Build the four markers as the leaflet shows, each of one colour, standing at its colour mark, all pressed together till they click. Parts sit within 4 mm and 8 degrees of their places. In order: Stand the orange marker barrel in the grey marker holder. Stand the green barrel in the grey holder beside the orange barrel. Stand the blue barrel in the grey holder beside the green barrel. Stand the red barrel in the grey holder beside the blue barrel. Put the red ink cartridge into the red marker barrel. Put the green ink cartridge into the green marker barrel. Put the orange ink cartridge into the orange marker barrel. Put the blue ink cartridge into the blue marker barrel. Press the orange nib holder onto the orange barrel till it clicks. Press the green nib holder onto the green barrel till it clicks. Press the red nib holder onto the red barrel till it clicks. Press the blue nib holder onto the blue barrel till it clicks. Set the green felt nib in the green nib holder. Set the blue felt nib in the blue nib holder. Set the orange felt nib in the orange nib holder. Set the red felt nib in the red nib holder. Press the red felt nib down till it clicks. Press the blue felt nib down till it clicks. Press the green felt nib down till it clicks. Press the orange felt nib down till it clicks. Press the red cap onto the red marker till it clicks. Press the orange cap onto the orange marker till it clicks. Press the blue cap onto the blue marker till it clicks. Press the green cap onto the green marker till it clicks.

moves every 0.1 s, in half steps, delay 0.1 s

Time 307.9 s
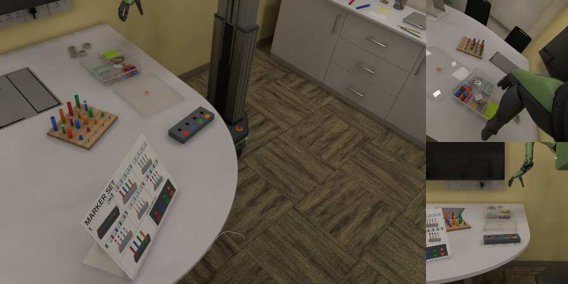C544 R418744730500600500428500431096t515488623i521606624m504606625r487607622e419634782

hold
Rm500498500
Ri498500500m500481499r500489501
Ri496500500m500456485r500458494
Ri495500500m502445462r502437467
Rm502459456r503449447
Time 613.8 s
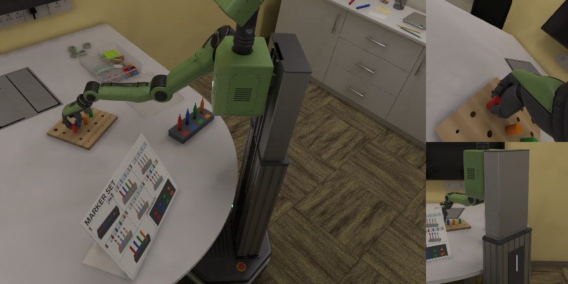C544 R374795566500600500400500509012t516533624i524562625m506559625r490540560e470738566

R575454521500510500500t500511496i499495498m500494497
R591452527500512500500t501513496i499494498m499493497r500501498
R602456529500514500500t501514496i499493498r500501498
R607458528500516497500
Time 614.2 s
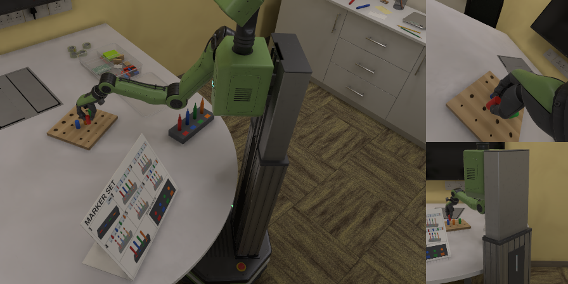C544 R391784571499600500401499517012t516533624i524561625m506559625r490541557e485750571

R610458530500518497500m500493497r499501499
R610460530500518497500
R610462530500520497500
R607464530499522499500
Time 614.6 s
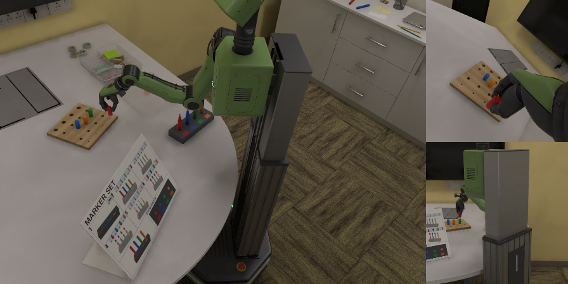C544 R415775577499600500405499530011t516534624i524562625m506558625r489543556e503757579

R598468528500522500500
R587472526500522497500
R571478520500520497500
R553484515500514497500
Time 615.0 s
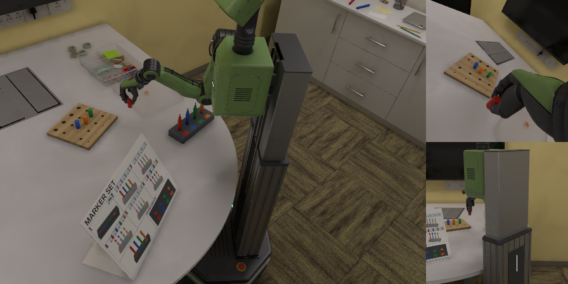C544 R435768583499600500411499545011t516534624i524562625m506558625r489543556e517758590

R533490511501510499500
hold
hold
R499500499
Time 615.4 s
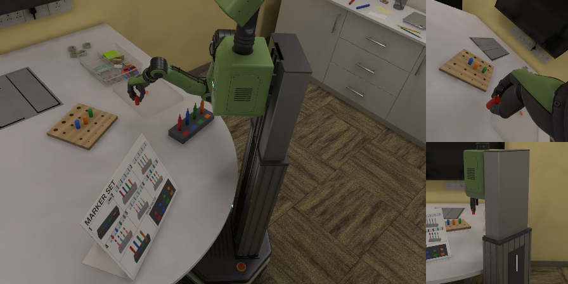C544 R441767585500600500413500550011t516534624i524562625m506558625r489543556e522757595

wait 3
R501500499
R501500499500500500500
hold
hold
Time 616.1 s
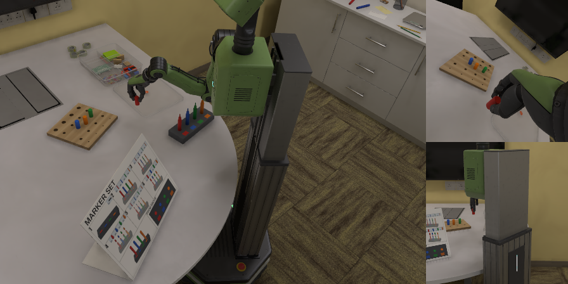C544 R441767585500600500413500550011t516534624i524562625m506558625r489543556e522757595

B498500501
B491500503
Rt500512496r500501500 B479500507
B465500512
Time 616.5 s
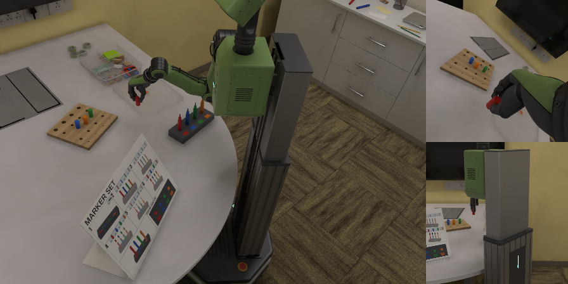C544 R443767584500600500413500549011t516534624i524562625m506558625r489543556e523757594

B454499516
R506496500 B446499519
B441499519
B439499519
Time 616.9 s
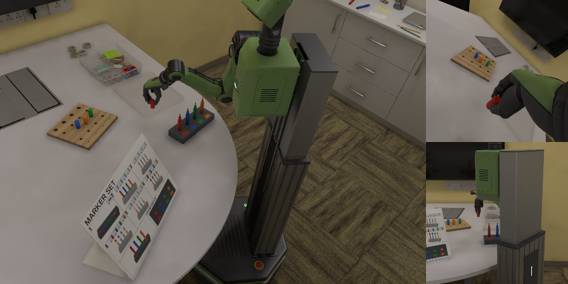C544 R461767580500600500411500545011t515534624i524562625m506558625r489543556e539757595

B441499519
B446499518
B454499515
B465499511
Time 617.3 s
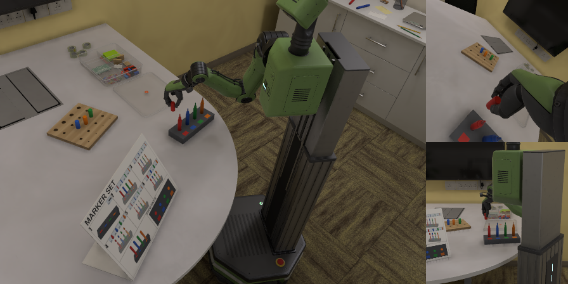C544 R484766577500600500408500540011t515534624i524562625m506558625r489543556e560757596

B478500506
B491500502
hold
hold
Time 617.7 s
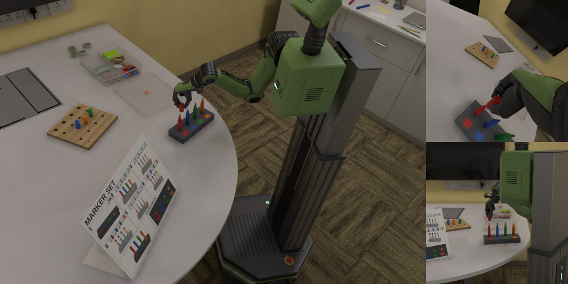C544 R491766577500600500408500538011t515534624i524562625m506558625r489543556e569757597

B500500500
hold
hold
hold
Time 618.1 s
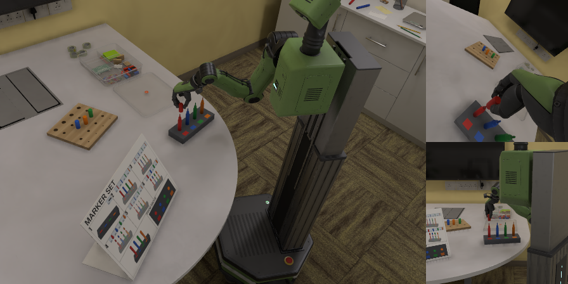C544 R490766577500600500408500538011t515534624i524562625m506558625r489543556e569757597

Ri498492497m500494498
hold
R500500500t501516495i498491497m500493497
R497506500501498501500t502524490i498487495m500489494
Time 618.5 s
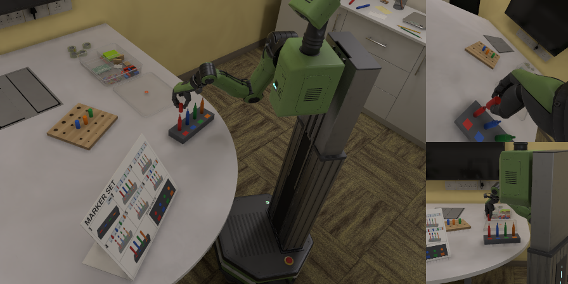C544 R490767577500600500408500538011t515533624i523561625m506558625r489543556e569757597

R492516501501496501500t503525490m500488494
R494524500501494501500t503525490i498486495
R499528499500492503500
R500528500500494503500
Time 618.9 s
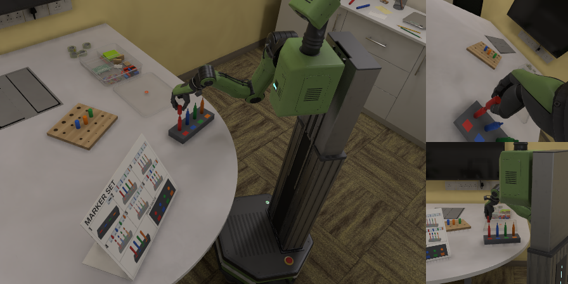C544 R489771577499600501406499535010t515534624i524561625m507558625r489543556e571757597

R500526500500496500500
R500520500500496500500
R501518499500496500500
R503518500
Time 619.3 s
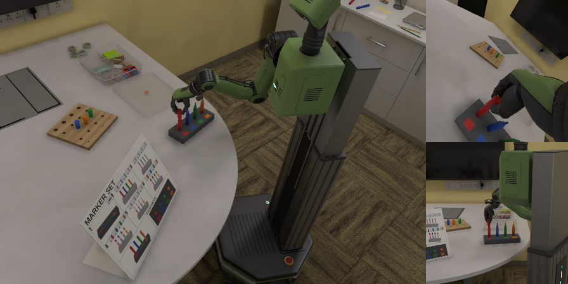C544 R489775577498600501405498531010t515534624i524561625m507558625r489543556e574758598

R503526503500498500500
R503532503
R501524501500496500500
R504514498
